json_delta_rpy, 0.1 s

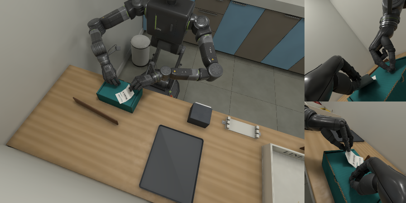R 569 -113 948, -2 29 -96, 76 63 17, 0, tips 16 42 124, 24 51 125, 6 48 123, -10 42 60, -22 40 54. L 592 -6 984, 61 -48 -63, -50 38 -78, 0, tips 14 -39 124, 23 -48 125, 6 -49 125, -10 -43 56, -22 -41 51. Base. Camera 1041 267 1772, -47 -14 -87, -39 92 7

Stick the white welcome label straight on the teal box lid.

{"left": {"position": {"x": 0.6, "y": -0.4, "z": 2.2}, "rotation": {"roll": 0.3, "pitch": 0.3, "yaw": 0.0}}}
